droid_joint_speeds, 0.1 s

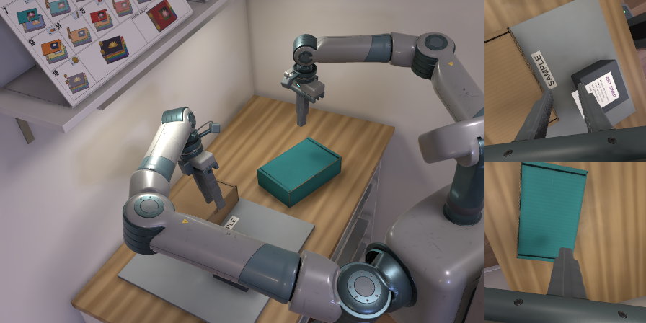R joints 108 22 -100 75 104 -87 -45, 719 -116 193, 7 2 -100, 99 13 8, 0. L joints 108 42 -105 86 118 -95 -37, 605 271 168, -25 -12 -96, -95 -16 27, 44. Torso joints 628. Base. Camera -317 650 1161, 67 -35 -66, -53 -84 -9

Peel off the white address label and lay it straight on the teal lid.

[0.00, 0.00, 0.00, -0.01, 0.00, 0.00, -0.01, 1.00, -0.07, 0.39, -0.06, 0.40, -0.10, 0.16, 0.26, 0.66, -0.001, 0.000, 0.000, 0.00]
